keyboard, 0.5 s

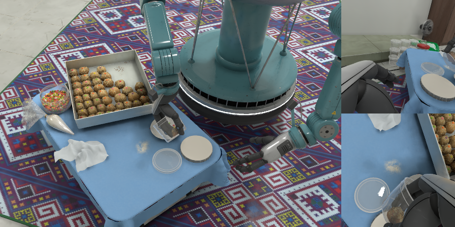R 27 764 667, 50 73 -46, -54 68 49, 30, tips 15 24 124, 21 68 125, 4 70 126. L 235 814 633, -63 66 41, 54 0 84, 95, tips 15 8 124, 21 -102 125, 4 -102 126. Camera 851, 1 72 70, 100 -2 0

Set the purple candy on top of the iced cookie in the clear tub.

R> d34 r4 w16 x15 L> x1
